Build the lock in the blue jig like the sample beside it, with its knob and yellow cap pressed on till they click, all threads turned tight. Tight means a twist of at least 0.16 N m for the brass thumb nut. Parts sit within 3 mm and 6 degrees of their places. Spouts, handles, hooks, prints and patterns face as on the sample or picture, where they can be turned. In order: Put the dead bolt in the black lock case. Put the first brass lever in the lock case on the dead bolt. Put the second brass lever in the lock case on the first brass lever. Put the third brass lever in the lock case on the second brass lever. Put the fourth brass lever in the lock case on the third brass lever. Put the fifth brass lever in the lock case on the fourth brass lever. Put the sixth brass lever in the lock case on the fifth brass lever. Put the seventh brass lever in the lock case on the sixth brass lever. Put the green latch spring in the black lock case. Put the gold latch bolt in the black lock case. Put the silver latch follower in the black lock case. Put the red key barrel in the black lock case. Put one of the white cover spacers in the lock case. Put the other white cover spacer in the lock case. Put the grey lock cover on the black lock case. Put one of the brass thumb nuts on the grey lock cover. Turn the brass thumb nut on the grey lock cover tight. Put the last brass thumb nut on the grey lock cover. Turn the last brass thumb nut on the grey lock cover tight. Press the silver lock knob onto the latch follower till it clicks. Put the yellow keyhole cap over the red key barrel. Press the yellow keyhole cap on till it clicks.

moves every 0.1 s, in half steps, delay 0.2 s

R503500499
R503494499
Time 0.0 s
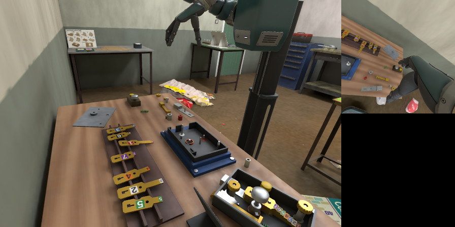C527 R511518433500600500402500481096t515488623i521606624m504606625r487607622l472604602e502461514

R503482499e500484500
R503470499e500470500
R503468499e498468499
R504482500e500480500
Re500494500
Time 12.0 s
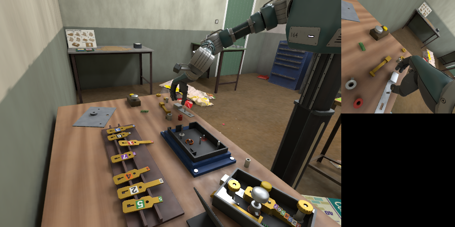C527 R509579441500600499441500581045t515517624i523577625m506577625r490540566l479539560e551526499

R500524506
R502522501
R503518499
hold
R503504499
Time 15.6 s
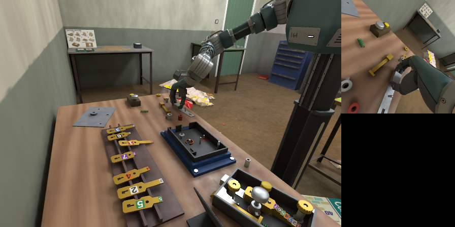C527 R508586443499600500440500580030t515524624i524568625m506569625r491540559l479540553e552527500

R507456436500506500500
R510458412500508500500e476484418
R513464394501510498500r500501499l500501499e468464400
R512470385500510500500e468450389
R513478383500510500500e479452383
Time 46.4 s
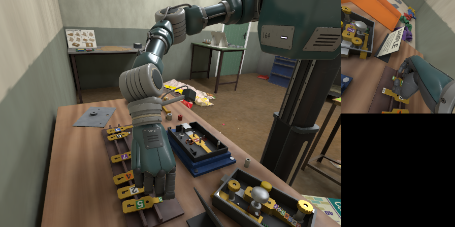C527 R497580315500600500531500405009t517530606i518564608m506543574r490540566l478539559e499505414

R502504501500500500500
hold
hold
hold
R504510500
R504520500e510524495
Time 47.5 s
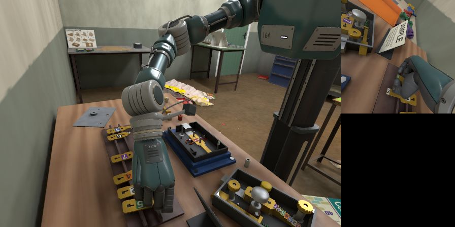C527 R497587315500600500530500405009t517530606i518564608m506543574r490540566l478539559e502513414

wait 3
Rt500505500i500495500
hold
Ri500495500
Ri501495500
Rt500501500i501495500
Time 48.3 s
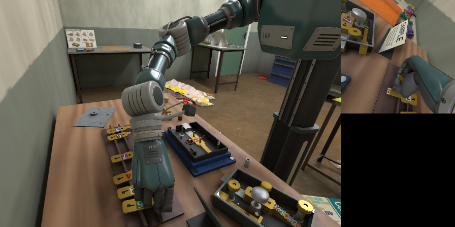C527 R496587315499600500530500404003t517534606i518561608m506543574r490540566l478539559e502514414

Rt500497499i500499499
Rt500501498i500498498m500500499r500500499l501500499
Rt501504497i501496497m500500497r500500497l501500497
Rt501506498i501494497
Ri501493497m500500497r500500497
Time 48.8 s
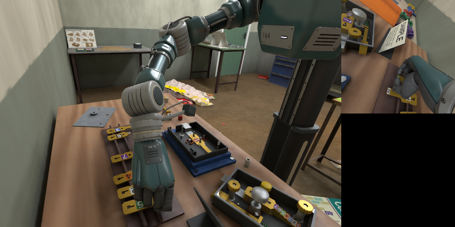C527 R496587315499600500530500405003t517533606i518558607m506543574r490540565l479539559e502514414

Rm500500497r500500497l501501497
Rm500500497
Rt500506497m500500497r500500497
R503500499m500500497r500500497l500500498
R507498492
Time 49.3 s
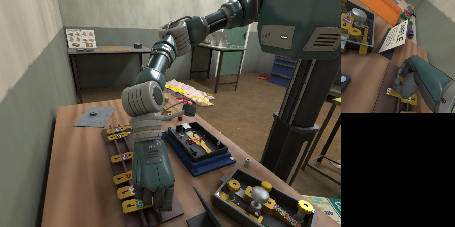C527 R496587315499600500530500405002t518533606i518558608m506543569r490540561l479540554e502514414

R509498487m500500497r500501497l500500498e509512487
R512498481e513516483
R511500483e513516483
R509500488m500501498r499501499l500501499e509510488
hold
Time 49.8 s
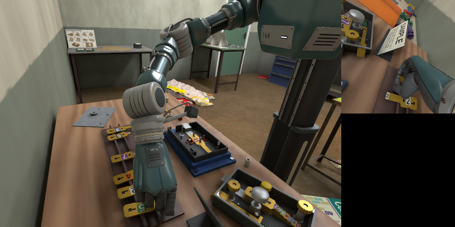C527 R498587313500600500530500405002t518533606i518558608m506543565r490541557l479540552e503515412

hold
Rm500501499r500502499l500501500
R502498501
hold
hold
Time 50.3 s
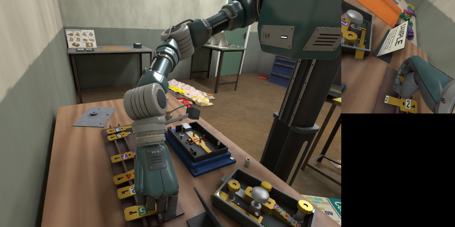C527 R498587311499600500530500404003t518533606i518558608m506545563r490542556l478541551e504517411

R501498503
hold
hold
hold
Rt500503498i501496498
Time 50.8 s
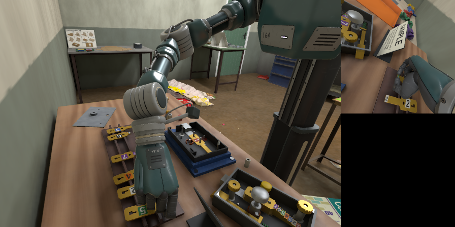C527 R498587311499600500530500405003t517533606i518558608m506545562r490543556l478542551e504516411

Rt501500500i500499500
Rt500499500i500501500
Rt500498500i500502500
Rt500497500i500503500
Rt500494500i499507499m500499504r500499504l500499501
Rt500496500m500498507l501498505
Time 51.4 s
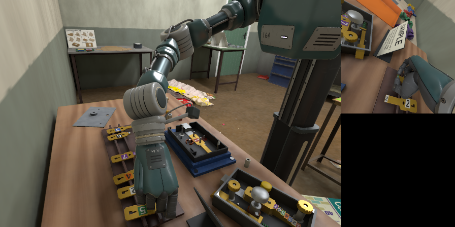C527 R498587312499600500530500404004t518533606i518559608m506545562r490543556l478542551e504516411

Rt500498500i499504500m500498508r500498507l500499504
Rm500499507l500499503
Rm500500505r500500503l500500502
Rr500500502
Rm500501502r500500502l500500502
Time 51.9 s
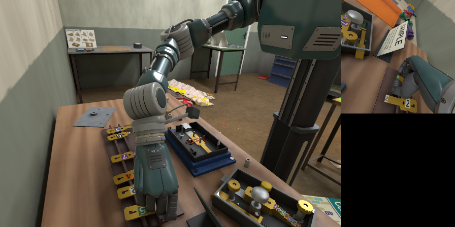C527 R498587312499600500530500404011t518528606i517566608m506543570r490541561l478540555e504516411

hold
Rr500500502l500500502
Rr500499501
R502496501t500497500i500502499l501500501
R504482501t499493501i499507499l501500501e499502504
R501468503e497502507
R493460508500498500500t499496500l500499501e494496510
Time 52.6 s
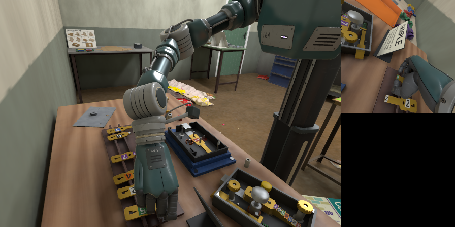C527 R498587312499600500530500405013t518527606i517567608m506544574r490540566l478540559e504516411

R479464516500494500500
R462470526500488500500
R450478536500486500500
R446486539500486500500e491488513
R455494534500486500500e493488506
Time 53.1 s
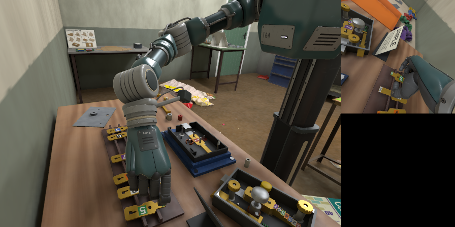C527 R493578315499600500535500406022t517521607i517573607m506544574r490540566l478539560e502515415

R471508521502490501500
R485524511
R497528503500498500500
R501522503
R503510499
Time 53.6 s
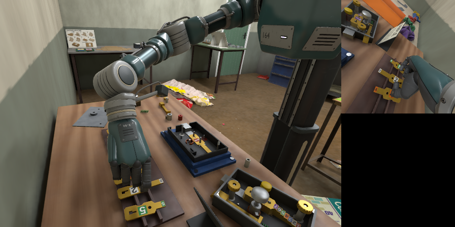C527 R484580322500600500542500409022t517521607i517573607m506544574r490540566l478539560e502514416

hold
hold
hold
hold
R504514501
R504526501
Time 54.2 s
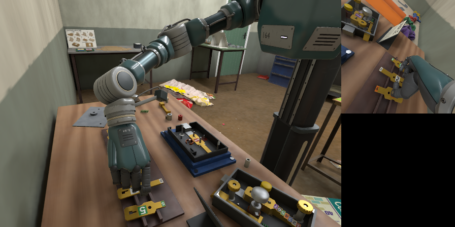C527 R484582321500600500543500410022t517521607i517573607m506544574r490540566l478539560e503516415

R504528501
R500518500
R502510501
hold
R502502501
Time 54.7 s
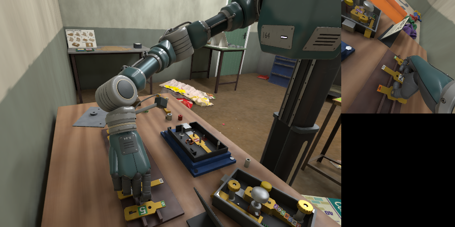C527 R484587321500600500543500410022t517521606i517573607m506544574r490540566l478539560e504518414

hold
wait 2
Rt501505500i501495500
hold
hold
Ri500496500
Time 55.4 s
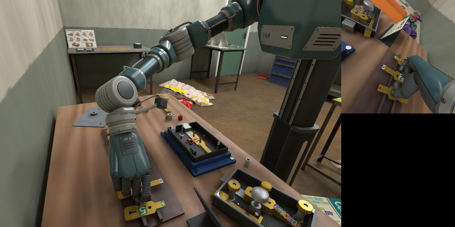C527 R484587322499600500543500410019t517523606i517571607m506544574r490540566l478539560e504518414

Ri500496500
Rt500502500i500496500
Rt500503500i501496500
Rt500501500i500499500
Rt500503498i501496498m500500498r500501498l501501498
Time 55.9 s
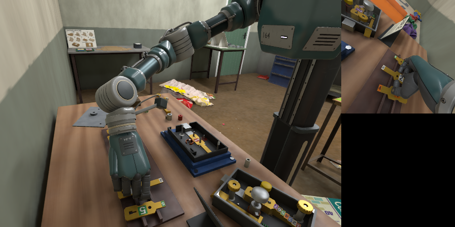C527 R484587322500600500543500410013t517526606i517565608m506544574r490540566l478539560e504518414

Rt500506497i501494497m500500497r500500497
Rm500500497l501501497
Rt500507498i501492497m500500497r500500497
Rm500500497r500500497l500500498
Rm500500497l500500498
Rm500500497r500500497l500500498
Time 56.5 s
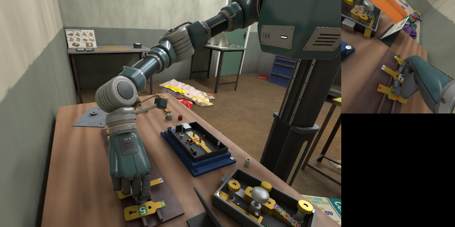C527 R484587322500600500543500410013t517527606i518566608m506544571r490540563l479540557e504519414

R502498501
R502480501m500500497r500501497l500501498
R504462501502502501500
R513456511502512501500m500500497r500501498l500501498
R524466526502524501500e473476560
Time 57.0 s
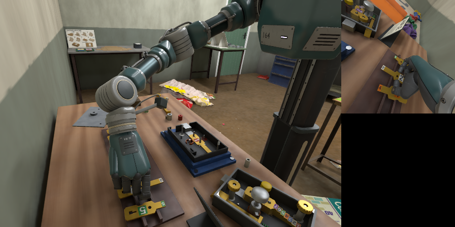C527 R484586322500600500543500410013t517527607i517566608m506544567r490540559l479540554e504518414

R538476547502540501500e468470588
R550478560503552499500m500501499r499501499l500501498e473476597
R560482566501560496500e491504602
R562482567501562498500e507530593
R564486567503566499500r500501499e517540584
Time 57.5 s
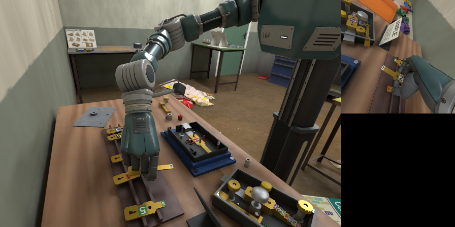C527 R490579330499600502519502402013t517527607i517565608m506544564r490541557l478541552e497511431

R563486569503568499500
R563492569503570497500
R563496571503570497500
R563498571503570497500
R563496571503570497500
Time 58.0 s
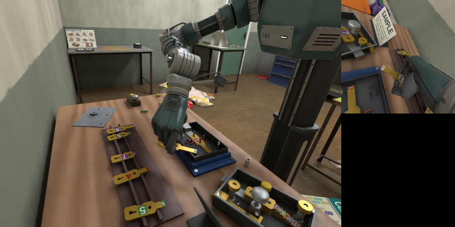C527 R505575348502600502463503407013t517527607i517565608m506545563r490543556l478542550e502521452

R560498568503566497500
R555500562503560497500e532542510
R542510546503546499500
R531520531503530499500
R518526515503516499500
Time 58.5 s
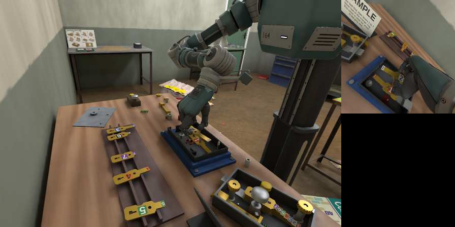C527 R520574365506600500418505442013t517527607i517565608m506545563r490543556l478542550e511533459

R509522505
R503514499
hold
hold
hold
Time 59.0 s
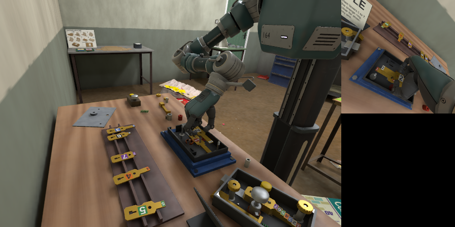C527 R524579370507600500411506455013t517527607i517565608m506545563r490543556l478542550e515538460

hold
R503500499
hold
R503502497
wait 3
R505504498498500499500
R508510497498498499500
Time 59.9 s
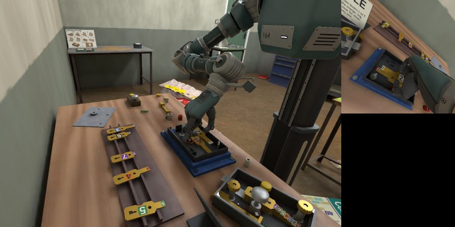C527 R524579370507600500411506455013t517527607i517565608m506545563r490543556l478542550e515538459

R506512496498498499500
R503508497t501507496
R503508497
R503508499
R503508499
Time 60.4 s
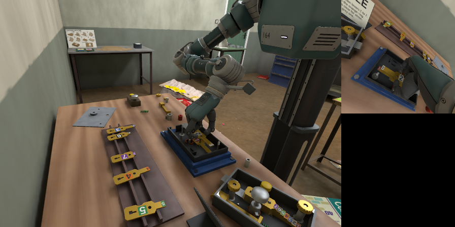C527 R524581369507600499411506454013t518527607i517566608m506545563r490543556l478542550e516539460

R503508499
hold
hold
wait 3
R503502499
R503498499
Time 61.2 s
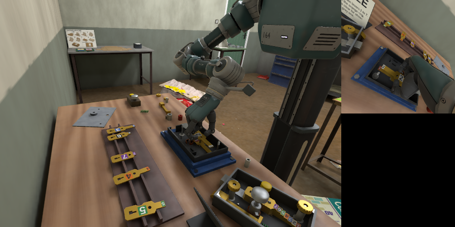C527 R524582369507600498411506454013t518527606i517566607m506545563r490543556l478542550e517539460

R501492498
R503488499
R503488499
hold
hold
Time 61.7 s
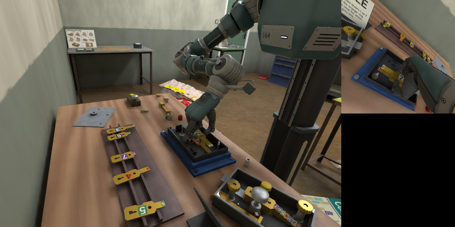C527 R524581369507600499411506454013t518527606i517566608m506545563r490543556l478542550e516539460

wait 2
R502502501500498500500
R501502503497494501500e495490513
R501504503
R502504501
R503508499
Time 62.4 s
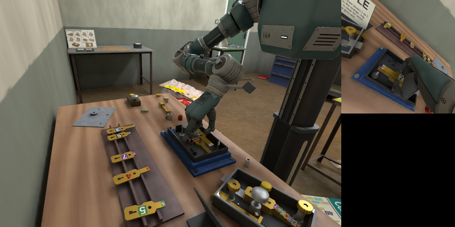C527 R524581370507600498413505452013t518527606i517566608m506545563r490543556l478542550e516538461

R503510497
R503510499
R503506499
Rt499507497
hold
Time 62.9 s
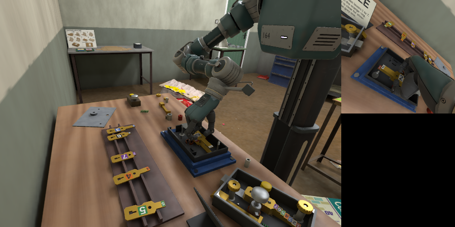C527 R524583370507600498413505452013t518527606i517566608m506545563r490543556l478542550e516538462

hold
hold
hold
R501502498501500496500
R501504498502500494500
R501504498505500493500
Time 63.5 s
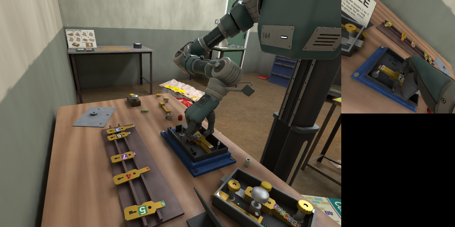C527 R524583370507600498413505452013t518527606i517566608m506545563r490543556l478542550e516538462

R501502498505500493500
R501502496503498493500
R501504498502498494500
R501504498502500494500
R501504498505500493500
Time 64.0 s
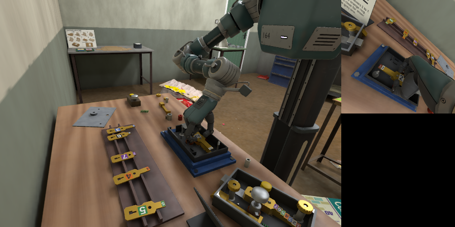C527 R524584369513599501413512451013t518527606i517566608m506545563r490543556l478542550e516538461

R501504498505500493500
R501504498504500495500
R503502499501500496500
R503502499
R503502499501500498500
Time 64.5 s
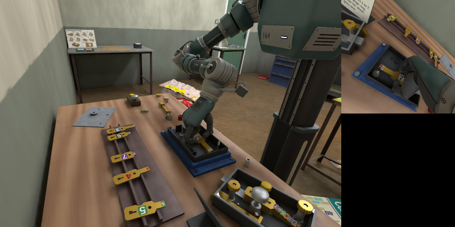C527 R524585370518598504414518452013t518527607i517566608m506545563r490543556l478542550e515538461

hold
hold
hold
hold
Rt500503499i501496499
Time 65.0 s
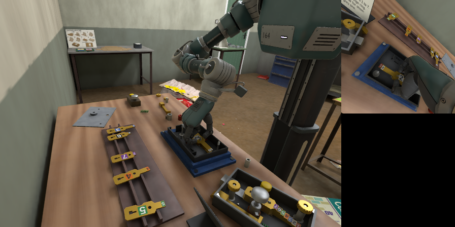C527 R524585370520598504415520452013t518527606i517566608m506545563r490543556l478542550e515538461

Rt500499500i500499500
Ri500501500
Rt500498500i500502500
Rt500497500i500503500
Rt499496501i499504500
Rt499495500
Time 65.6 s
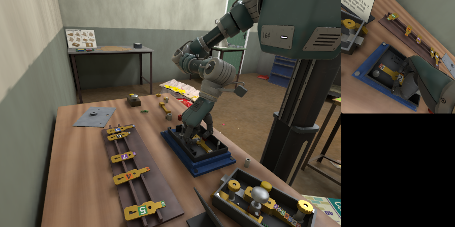C527 R524585370520598504415520452015t518526606i517567608m506545563r490543556l478542550e515538461

hold
Rt500496500
hold
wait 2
R503482499t500504500i501494499m500499511r500498510l501497509
R500464500499498502500
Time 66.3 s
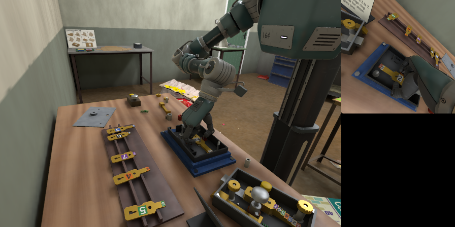C527 R524585370520598504415520452021t517521606i517571608m506545563r490543556l478542550e515538461

R489458500499488504500e478470507
R474466505499478504500t500503500i500498500
R453474512500464504500t500503500
R438480517498452506500t500503500
R426484521497442507500t500504500
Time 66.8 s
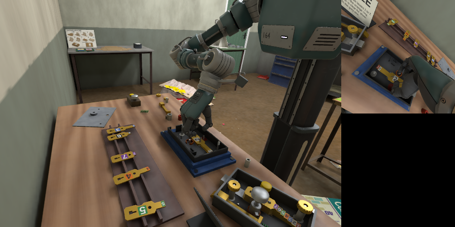C527 R522578370518598505418518445014t517525606i518565607m506544574r490541566l479539559e512533462

R423486522495436507500t500501499i500497499
R420492523495436507500t500501500i500499500
R420498523493436506500t500501500i500498500
R419502522492436505500t501504499i501496499m500500498r500500498l500500498
R418502524492434503500t500501500i500501500m500500501r500500501l500500501
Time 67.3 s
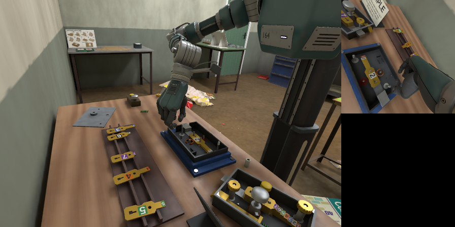C527 R503575376509599510453513413009t517529606i518563607m506544574r490541566l479539559e508517475

R418504524492434503500m500500501l500500501
R418504524492434503500
R419504522490434503500
R423502522491436501500
R433504519491442501500
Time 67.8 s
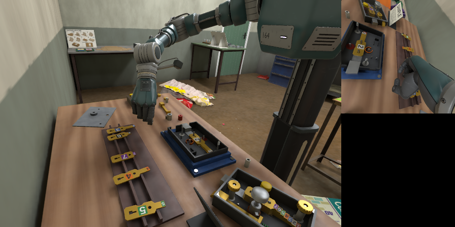C527 R482576382501600507506507400008t517531606i518564607m506544574r490541566l478539560e505508478

R445506515493452502500
R464520510496468500500
R481532505497482501500
R495532502500492500500
R500522500
